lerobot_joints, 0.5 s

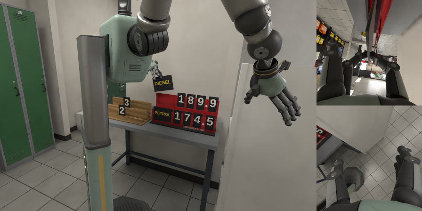R joints 16 142 -68 126 7 16 -158, 355 -562 382, 58 8 -81, 0 -100 -10, 126, tips 0 -75 145, 23 74 147, 0 74 147, -23 74 147. L joints 71 96 -72 121 -47 26 -19, 466 321 380, 35 -64 -68, 84 54 -8, 0, tips 0 8 144, 23 -83 144, 0 -7 146, -23 -79 145. Torso joints 890. Base. Camera -239 -831 529, 49 82 -28, 86 -50 4
{"right_j1.pos": 16.4, "right_j2.pos": 141.7, "right_j3.pos": -68.2, "right_j4.pos": 126.1, "right_j5.pos": 6.8, "right_j6.pos": 16.2, "right_j7.pos": -158.3, "right_grip.pos": 100, "right_thumb_x.pos": 0.0, "right_thumb_y.pos": -75.3, "right_thumb_z.pos": 145.1, "right_index_x.pos": 23.0, "right_index_y.pos": 73.6, "right_index_z.pos": 146.7, "right_middle_x.pos": 0.0, "right_middle_y.pos": 73.6, "right_middle_z.pos": 146.7, "right_ring_x.pos": -23.0, "right_ring_y.pos": 73.6, "right_ring_z.pos": 146.7, "left_j1.pos": 71.0, "left_j2.pos": 95.5, "left_j3.pos": -72.1, "left_j4.pos": 120.7, "left_j5.pos": -47.1, "left_j6.pos": 26.3, "left_j7.pos": -19.4, "left_grip.pos": 0, "left_thumb_x.pos": 0.0, "left_thumb_y.pos": 8.1, "left_thumb_z.pos": 143.9, "left_index_x.pos": 23.0, "left_index_y.pos": -83.3, "left_index_z.pos": 143.5, "left_middle_x.pos": 0.0, "left_middle_y.pos": -6.9, "left_middle_z.pos": 145.9, "left_ring_x.pos": -23.0, "left_ring_y.pos": -78.9, "left_ring_z.pos": 145.0, "t1.pos": 889.9, "forward.pos": 0.0, "left.pos": 0.0, "turn_left.pos": 0.0}

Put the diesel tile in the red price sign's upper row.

{"right_j1.pos": 16.5, "right_j2.pos": 141.8, "right_j3.pos": -68.5, "right_j4.pos": 126.1, "right_j5.pos": 6.9, "right_j6.pos": 16.3, "right_j7.pos": -158.4, "right_grip.pos": 100, "right_thumb_x.pos": 0.0, "right_thumb_y.pos": -75.3, "right_thumb_z.pos": 145.1, "right_index_x.pos": 23.0, "right_index_y.pos": 73.6, "right_index_z.pos": 146.8, "right_middle_x.pos": 0.0, "right_middle_y.pos": 73.6, "right_middle_z.pos": 146.8, "right_ring_x.pos": -23.0, "right_ring_y.pos": 73.6, "right_ring_z.pos": 146.8, "left_j1.pos": 70.7, "left_j2.pos": 90.0, "left_j3.pos": -71.0, "left_j4.pos": 116.4, "left_j5.pos": -48.2, "left_j6.pos": 24.8, "left_j7.pos": -19.4, "left_grip.pos": 0, "left_thumb_x.pos": 0.0, "left_thumb_y.pos": -12.6, "left_thumb_z.pos": 131.8, "left_index_x.pos": 23.0, "left_index_y.pos": -87.4, "left_index_z.pos": 140.7, "left_middle_x.pos": 0.0, "left_middle_y.pos": 25.5, "left_middle_z.pos": 124.4, "left_ring_x.pos": -23.0, "left_ring_y.pos": -79.5, "left_ring_z.pos": 144.6, "t1.pos": 890.0, "forward.pos": 0.1, "left.pos": -0.1, "turn_left.pos": 0.0}
